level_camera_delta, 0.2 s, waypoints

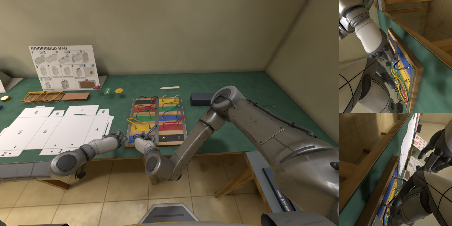R -105 581 352, 20 48 86, -97 0 22, 0, tips 18 43 122, 19 59 123, 7 49 68, -11 46 60. L -259 547 337, -12 49 87, -99 0 -14, 20, tips 15 -25 123, 17 -76 124, 7 -47 80, -11 -44 71. Base. Head -2 49. Camera 629, 0 75 66, 100 0 0

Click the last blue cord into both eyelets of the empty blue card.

R501502499500500500500t499510495i502492496m500500500r500500500 L500500500500500500501t500500500i500500500m500500500r500500499 B500500500
